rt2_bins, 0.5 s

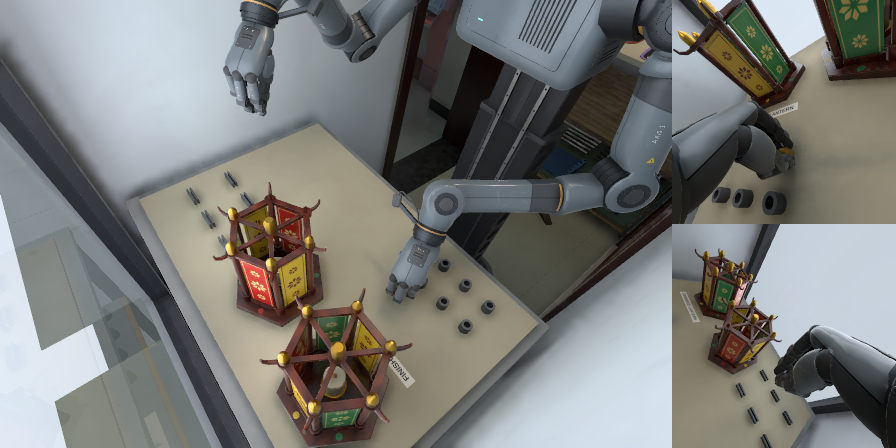R 575 -199 336, 0 1 -100, 87 50 0, 0, tips 17 41 123, 24 53 125, 6 50 124, -13 41 61. L 476 154 37, 4 1 -100, -90 -44 -4, 7, tips 17 -34 123, 24 -57 125, 6 -58 124, -13 -40 61. Base. Camera 827 353 748, -39 -47 -79, -80 60 4

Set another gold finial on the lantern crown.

0 128 128 128 128 128 128 255 128 128 128 128 128 128 128 128 128 128 128 128 144 104 186 128 127 106 255 128 128 128 128 128 128 128 128 128 128 127 125 128 128 128
